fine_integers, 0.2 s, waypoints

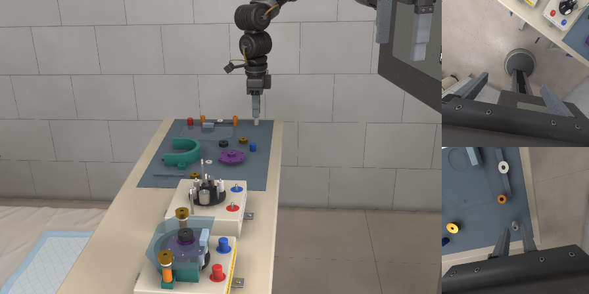R 337 -537 43, 0 0 -100, -31 -95 0, 23. L 255 142 403, 0 0 -100, 0 -100 0, 110. Base. Camera 684 932 623, -14 -90 -42, -98 18 -4
33748,-53694,4302,31003,-4898,82,2337,25533,14177,40303,-31416,4,5,11000,0,0,0

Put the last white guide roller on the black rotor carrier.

33816,-53659,2843,31008,-4895,91,2337,25551,14175,40300,-31419,3,6,11000,-2,0,-1
